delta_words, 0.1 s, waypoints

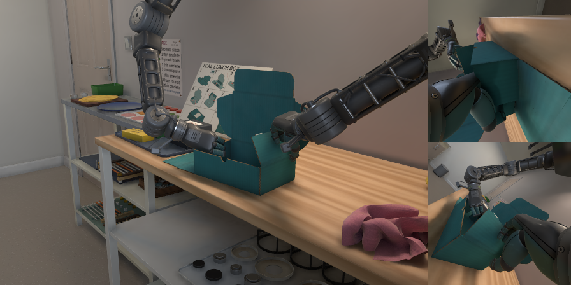R 178 278 956, 11 81 58, -41 -50 77, 49, tips 14 15 124, 21 78 125, 4 79 125, -12 80 121. L 22 351 1150, 64 49 59, -68 0 73, 0, tips 18 -37 106, 19 -51 107, 6 -45 63, -10 -43 56. Base. Camera 1250, 0 27 96, 100 0 0

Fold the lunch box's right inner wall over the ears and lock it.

R left 8 down 14 away 19 tipaway 1 ccw 2 open 1t500500500i500503500m500499500r500500500 L down 4 away 1 tipaway 2 tipright 1 open 1t501488493i502510493m500500500r500501500 B500500501
